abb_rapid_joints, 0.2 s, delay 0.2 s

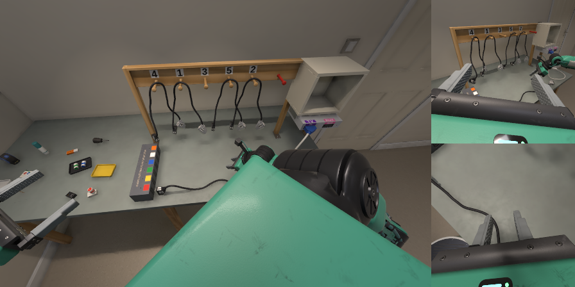R joints -41 28 23 130 -143 55 -11, 357 -438 147, 63 4 -78, 18 -98 10, 38. L joints 15 18 -6 130 86 -69 139, 471 71 471, 24 -97 -7, -96 -22 -16, 110. Torso joints 774. Camera 106 -58 803, 45 -48 -75, -73 -68 0
T_ROB_R: MoveAbsJ [-40.8,27.9,23.5,129.8,-142.7,55.3,-11.1], vmax, fine, tool0;
T_ROB_R: g_MoveTo 37.9;
T_ROB_L: MoveAbsJ [15.4,18.2,-6.1,130.3,85.9,-69.4,139.0], vmax, fine, tool0;
T_ROB_L: g_MoveTo 110.0;
Set_torso [774.2];

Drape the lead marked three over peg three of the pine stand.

T_ROB_R: MoveAbsJ [-40.8,22.9,18.7,124.9,-144.6,50.2,-11.3], vmax, fine, tool0;
T_ROB_L: MoveAbsJ [15.4,18.1,-6.1,130.3,85.8,-69.4,139.0], vmax, fine, tool0;
